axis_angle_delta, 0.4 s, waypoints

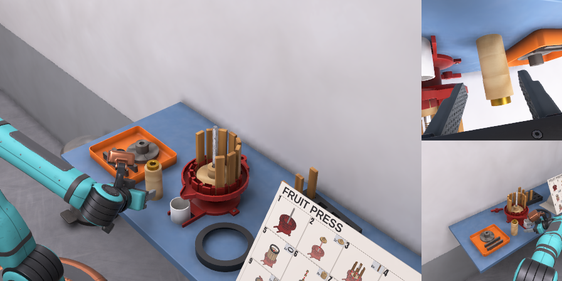R 390 -66 90, 58 65 -50, -75 67 0, 63. Camera 114 -1301 1165, 30 75 -59, 93 -37 0

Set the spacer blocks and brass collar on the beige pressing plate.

position: 5.4 6.5 -5.2; rotation: -0.10 0.43 0.89 1.1
